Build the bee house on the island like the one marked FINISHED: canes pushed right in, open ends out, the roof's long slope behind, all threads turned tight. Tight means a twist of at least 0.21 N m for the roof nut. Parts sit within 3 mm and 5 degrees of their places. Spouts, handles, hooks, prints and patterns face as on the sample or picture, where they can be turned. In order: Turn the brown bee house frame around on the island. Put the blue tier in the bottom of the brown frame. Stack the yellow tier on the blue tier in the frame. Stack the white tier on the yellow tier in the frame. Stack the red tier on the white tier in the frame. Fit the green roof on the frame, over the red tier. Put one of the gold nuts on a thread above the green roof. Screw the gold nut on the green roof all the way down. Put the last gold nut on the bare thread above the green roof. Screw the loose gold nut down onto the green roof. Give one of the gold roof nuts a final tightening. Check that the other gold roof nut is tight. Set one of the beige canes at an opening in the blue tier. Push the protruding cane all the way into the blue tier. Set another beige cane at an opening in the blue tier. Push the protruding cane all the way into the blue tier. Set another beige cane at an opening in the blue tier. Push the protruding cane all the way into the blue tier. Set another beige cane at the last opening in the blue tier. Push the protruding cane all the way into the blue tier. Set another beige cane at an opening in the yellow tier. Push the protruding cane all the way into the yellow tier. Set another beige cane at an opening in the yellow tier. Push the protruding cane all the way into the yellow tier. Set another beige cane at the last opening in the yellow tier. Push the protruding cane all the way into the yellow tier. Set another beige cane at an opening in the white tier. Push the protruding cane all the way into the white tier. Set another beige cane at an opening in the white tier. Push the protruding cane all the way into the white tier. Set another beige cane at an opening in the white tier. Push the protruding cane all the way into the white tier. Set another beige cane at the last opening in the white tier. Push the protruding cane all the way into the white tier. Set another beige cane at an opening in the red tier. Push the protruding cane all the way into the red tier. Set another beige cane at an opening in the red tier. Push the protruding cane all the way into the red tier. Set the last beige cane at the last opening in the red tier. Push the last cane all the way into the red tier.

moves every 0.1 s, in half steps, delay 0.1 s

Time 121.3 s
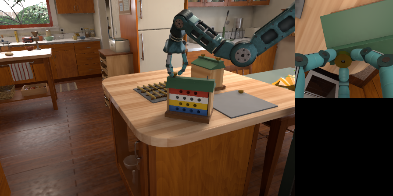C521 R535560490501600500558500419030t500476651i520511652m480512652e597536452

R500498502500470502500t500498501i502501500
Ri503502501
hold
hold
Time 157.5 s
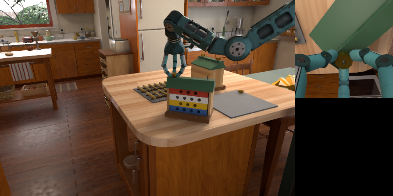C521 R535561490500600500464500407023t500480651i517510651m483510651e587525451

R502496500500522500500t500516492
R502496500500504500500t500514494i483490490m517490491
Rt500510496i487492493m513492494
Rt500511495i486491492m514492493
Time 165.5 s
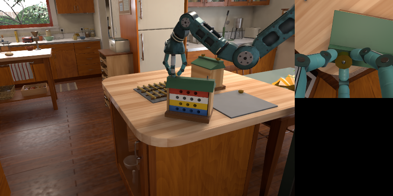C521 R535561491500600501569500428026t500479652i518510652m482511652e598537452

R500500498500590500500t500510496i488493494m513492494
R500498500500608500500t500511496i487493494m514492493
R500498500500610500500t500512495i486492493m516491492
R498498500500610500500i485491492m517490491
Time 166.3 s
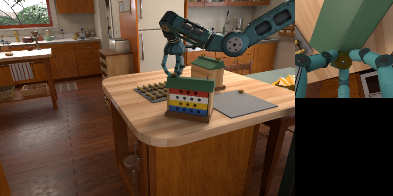C521 R535561490500600501454501411023t500480652i517510652m482510652e586524451

R500498502500500500500t500509496m513492493
Ri489494494m513493494
Rt500506497i492495496m510494496
R500498500500492500500t500502499i497498499m503498499
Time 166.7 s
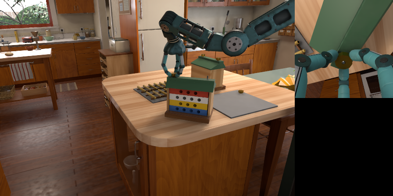C521 R535561490500600501454501411024t500480652i517510652m482510652e586523451

R500496500500478500500t500499500i501500500m499500500
R498498500498442500500t500499500
R500498500498408500500t500498500i501501500m499501500
R502500500500392500500t500498500i502501500m498501500
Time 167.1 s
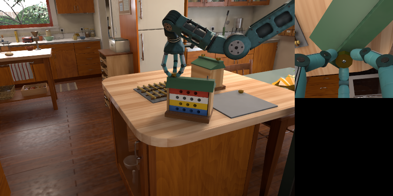C521 R535561490500600500494500400028t500478652i519511652m481511652e590529450

R502500498500390500500t500497500i503501500m497502500
R502500500500390500500
R500500502500398500500
R500502502502436500500t500499500
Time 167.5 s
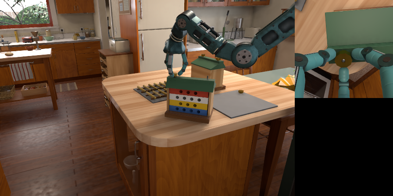C521 R535561490501600500568500426034t500475652i521512652m478513652e598536452

Rt500499500i501501500
hold
Rt500499500
hold
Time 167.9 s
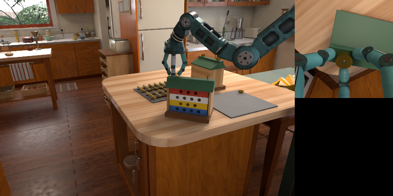C521 R535561490500600501575500433035t500474652i522513652m478513653e599537452

hold
R502500500498504500500t500504500i496498500m504497500
R502502500498506500500
R500500500500508500500t500504500i496498500
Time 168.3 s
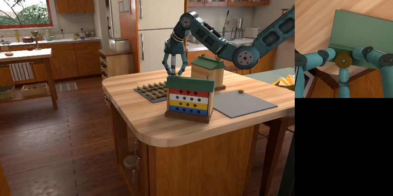C521 R535561490500600500573500432030t500477652i520512652m480511653e599537452

R500500500500516500500i497498499m503498499
R500500500500552500500t500508497i490494495m512493494
R500500500500590500500t500509496i488493494m514492493
R500500500502608500500t500508497i492495496m510494495
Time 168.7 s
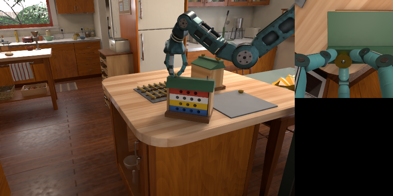C521 R535561490500600500543500409025t500479652i517510651m482510652e596535451

R500500500502610500500t500509496i491494495m511493494
R500498500500610500500t500510495i489493494m513492493
R500498502500604500500t500512495i487492493m515491492
R502498502502566498500t500514493i484491491m518490490
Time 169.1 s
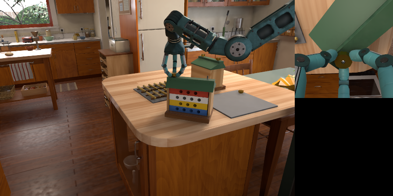C521 R535561490500600500464500407024t500479651i517510651m482510652e587525451

Rt500516492i481489488m521488487
R502498500500502500500
Rm520488488
Rt500512495i485491492m516491492
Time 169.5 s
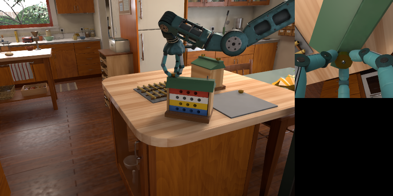C521 R535562490501600500454501411023t500480651i517510651m483510651e585523451

R502496500500492500500t500504499i495497498m506497498
R502496500500478500500t500499500i501500500m499500500
R502496500500442502500t500499500
R502498500498408500500t500498499i501501499m499501499
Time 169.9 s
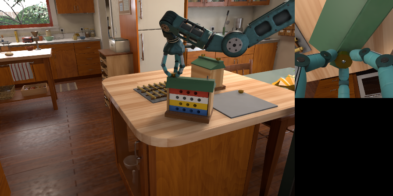C521 R535561490500600500474500403027t500478652i518511651m481511652e588527451

R502500500500392500500i501501499m499501499
R500500500500388500500t500498500
R500500502500388500500t500499500
R500500502500398500500
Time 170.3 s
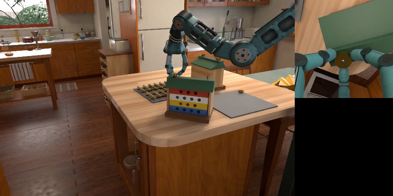C521 R535561490501600500553500415030t500476651i519511651m480511651e596535451

R500500502500436502500i501501501m498501501
hold
Ri501501501
R500500498500500500500t500499501i502501501
